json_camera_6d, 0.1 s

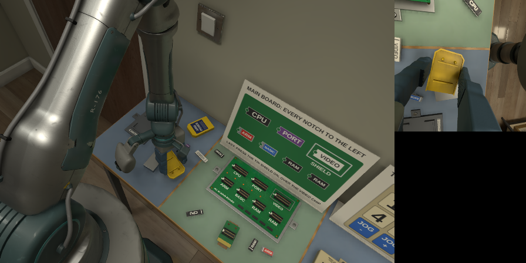R -101 115 888, -6 72 70, -79 39 -47, 56. Camera 868, 7 -55 -83
{"arm": {"position": [-0.101, 0.115, 0.888], "rotation": [0.609, 0.578, -0.543, -0.791, 0.393, -0.469], "gripper": 0.056}}

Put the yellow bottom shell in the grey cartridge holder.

{"arm": {"position": [-0.109, 0.094, 0.901], "rotation": [0.796, 0.442, -0.414, -0.605, 0.569, -0.557], "gripper": 0.046}}
